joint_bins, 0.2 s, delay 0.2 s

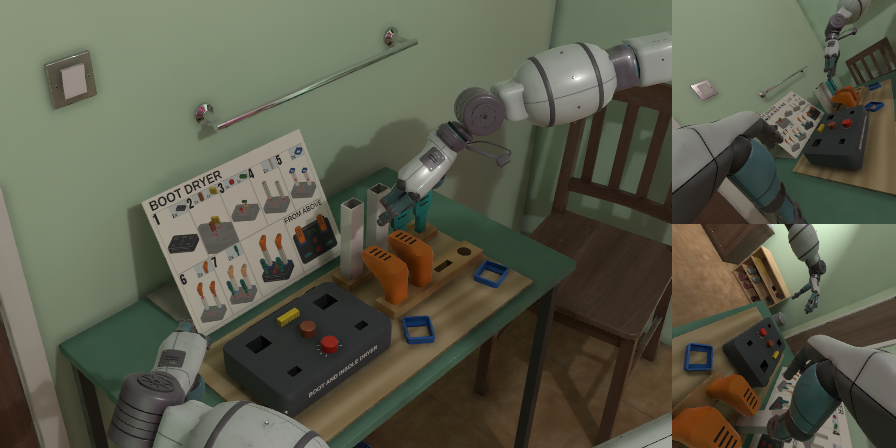R joints 87 63 -93 97 97 -29 -60, 746 -309 234, 48 -8 -87, 25 97 5, 44, tips 21 14 153, 22 102 155, 9 54 93. L joints 59 29 -27 54 96 -69 -72, 866 247 211, 18 -38 -91, -38 82 -42, 119, tips 22 14 152, 30 -130 154, 6 -130 154. Torso joints 553. Base. Camera 271 1013 1183, 34 -74 -58, -91 -42 0

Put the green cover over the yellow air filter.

120 142 139 129 143 131 96 97 128 128 128 128 128 128 128 128 128 128 128 128 128 128 128 128 255 128 128 128 128 128 128 128 128 128 128 128 128 128
